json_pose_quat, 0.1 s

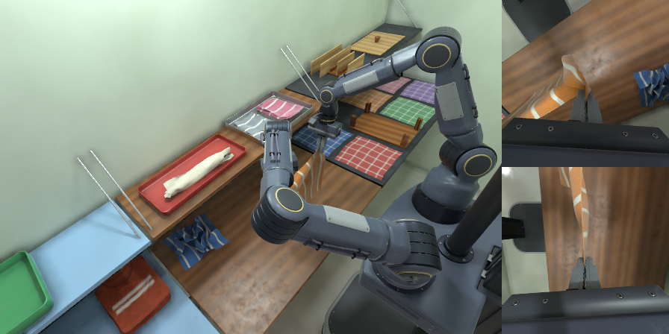R 480 -72 304, -1 17 -99, 100 8 0, 2. L 478 171 308, 0 -1 -100, 56 83 -1, 2. Base. Camera 50 659 1013, 55 -48 -69, -72 -69 -10
{"right": {"position": [0.480, -0.072, 0.304], "rotation": [0.062, -0.675, -0.733, -0.059], "gripper": 0.002}, "left": {"position": [0.478, 0.171, 0.308], "rotation": [0.001, 0.295, 0.955, -0.004], "gripper": 0.002}, "base": [0.000, 0.000, 0.000]}

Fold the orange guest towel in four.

{"right": {"position": [0.479, -0.065, 0.304], "rotation": [0.062, -0.684, -0.724, -0.059], "gripper": 0.000}, "left": {"position": [0.477, 0.166, 0.308], "rotation": [-0.001, 0.215, 0.977, -0.001], "gripper": 0.000}}
